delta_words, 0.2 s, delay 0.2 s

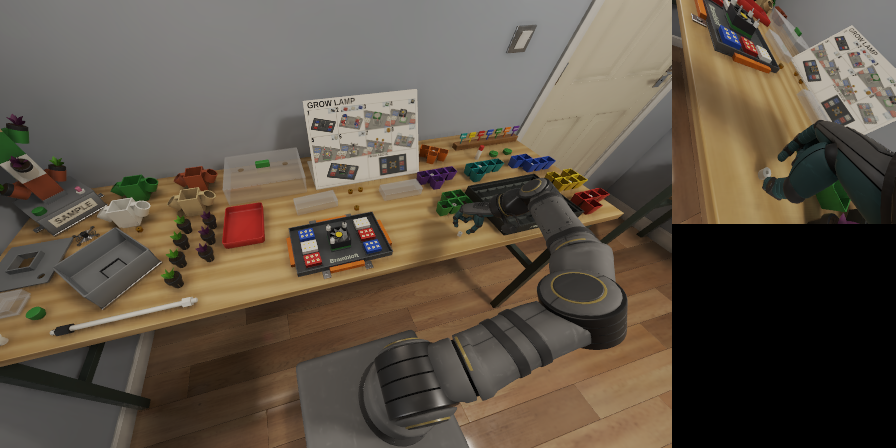R 388 571 502, 0 100 0, -72 0 70, 15, tips 13 20 104, 13 58 105, 5 37 62. Base. Camera 604, 0 74 67, 100 0 0

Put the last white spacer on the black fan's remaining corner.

R down 17 near 1 open 1t500500500i500500500m500500500 B500500500
